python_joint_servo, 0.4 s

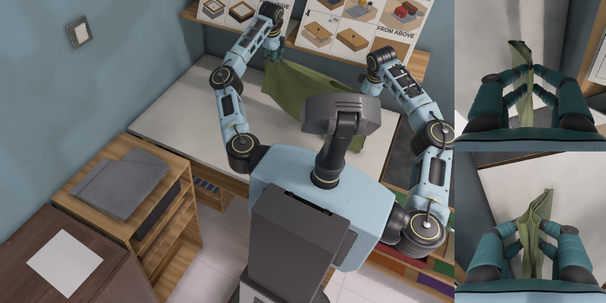R joints 101 -2 -82 51 80 -93 -127, 602 19 252, 27 -1 -96, -96 3 -27, 0, tips 19 -9 129, 19 8 128, -19 9 129, -19 -8 129. L joints 99 48 -71 57 -101 99 5, 614 414 294, 28 -1 -96, 96 -3 28, 2, tips 19 10 129, 19 -8 129, -19 -8 129, -19 9 129. Torso joints 655. Base. Camera -476 -71 1072, 55 36 -75, 54 -84 -2
right.servo_j([1.759, -0.027, -1.435, 0.883, 1.404, -1.627, -2.213])
right.gripper.move(0.000)
right.move_thumb(0.019, -0.009, 0.129)
right.move_index(0.019, 0.008, 0.128)
right.move_middle(-0.019, 0.009, 0.129)
right.move_ring(-0.019, -0.008, 0.129)
left.servo_j([1.733, 0.840, -1.240, 0.987, -1.764, 1.720, 0.092])
left.gripper.move(0.002)
left.move_thumb(0.019, 0.010, 0.129)
left.move_index(0.019, -0.008, 0.129)
left.move_middle(-0.019, -0.008, 0.129)
left.move_ring(-0.019, 0.009, 0.129)
torso.move(0.655)
base.move(0.000, 0.000, 0.000)

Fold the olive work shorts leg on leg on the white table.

right.servo_j([1.798, -0.065, -1.421, 0.824, 1.389, -1.628, -2.237])
right.move_thumb(0.019, 0.008, 0.121)
right.move_index(0.019, -0.016, 0.114)
right.move_middle(-0.019, -0.017, 0.113)
right.move_ring(-0.019, 0.018, 0.112)
left.servo_j([1.786, 0.804, -1.235, 0.907, -1.785, 1.731, 0.055])
left.gripper.move(0.000)
left.move_thumb(0.018, -0.007, 0.120)
left.move_index(0.019, 0.016, 0.114)
left.move_middle(-0.019, 0.017, 0.113)
left.move_ring(-0.019, -0.017, 0.113)
